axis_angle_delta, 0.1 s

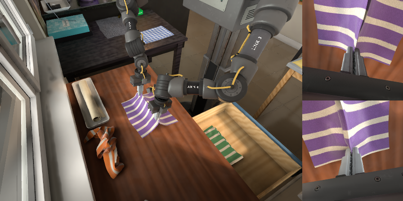R 496 -33 869, 17 14 -98, 99 -3 16, 2. L 501 168 871, 15 -1 -99, -99 3 -15, 3. Camera 783 602 1606, -32 -57 -76, -86 51 -1

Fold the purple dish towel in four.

right position: 0.3 0.0 1.9; rotation: -0.07 -0.99 0.07 3.9; gripper: 0.3
left position: 0.3 -0.1 1.9; rotation: 0.01 -1.00 0.03 4.1; gripper: 0.5
